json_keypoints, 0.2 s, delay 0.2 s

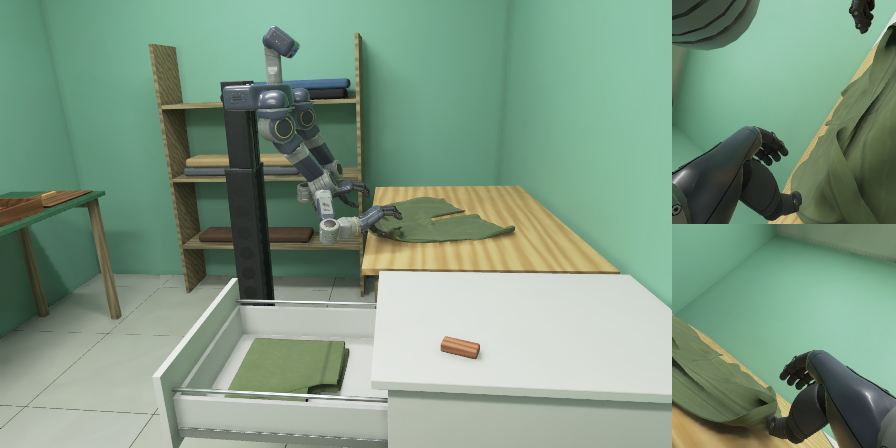R 470 -230 263, 75 39 -54, 46 28 84, 53, tips 15 13 124, 21 81 125, 4 80 125, -12 81 122, -27 83 109. L 346 75 274, 73 37 -58, -67 17 -73, 52, tips 15 -13 124, 21 -81 125, 4 -80 125, -12 -81 122, -28 -83 109. Base. Camera 478 -1735 747, -13 94 -30, 99 12 -4
{"right": {"points": [379.7, -276.9, 327.8, 453.0, -240.8, 232.7, 486.2, -220.1, 293.8], "thumb": [15.1, 12.9, 124.4], "index": [21.2, 80.5, 125.4], "middle": [4.1, 80.4, 125.3], "ring": [-12.5, 80.8, 121.9], "little": [-27.2, 82.6, 109.3]}, "left": {"points": [258.6, 30.7, 343.6, 321.8, 80.7, 247.6, 370.0, 68.4, 300.2], "thumb": [15.0, -13.1, 124.0], "index": [21.2, -80.6, 125.3], "middle": [3.9, -80.5, 125.2], "ring": [-12.4, -80.8, 121.6], "little": [-27.9, -82.8, 109.2]}, "base": [0.0, 0.0, 0.000]}

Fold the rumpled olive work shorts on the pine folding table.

{"right": {"points": [373.3, -279.8, 349.2, 435.8, -249.7, 244.8, 475.4, -225.4, 300.8], "thumb": [15.1, 13.1, 124.4], "index": [21.2, 80.6, 125.8], "middle": [4.1, 80.3, 125.3], "ring": [-12.4, 80.8, 121.8], "little": [-27.2, 82.8, 109.3]}, "left": {"points": [287.7, 45.6, 393.4, 331.7, 85.8, 283.2, 388.8, 78.2, 326.9], "thumb": [15.1, -12.6, 124.0], "index": [21.3, -80.9, 125.1], "middle": [3.9, -80.7, 125.2], "ring": [-12.7, -80.7, 121.1], "little": [-27.8, -82.0, 109.1]}, "base": [0.1, 0.1, 0.000]}
